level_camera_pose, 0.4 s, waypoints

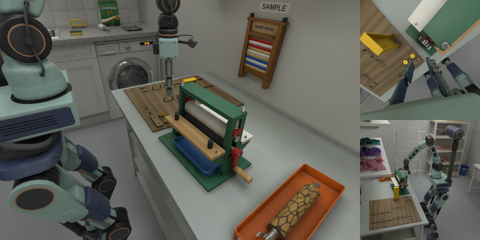R -36 318 687, 0 100 -1, 6 -1 -100, 40. Base. Camera 519, 1 56 83, 100 -1 0
R491580422500600499506499400040 B500500500

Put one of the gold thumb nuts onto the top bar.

R487614433500600501548501412040
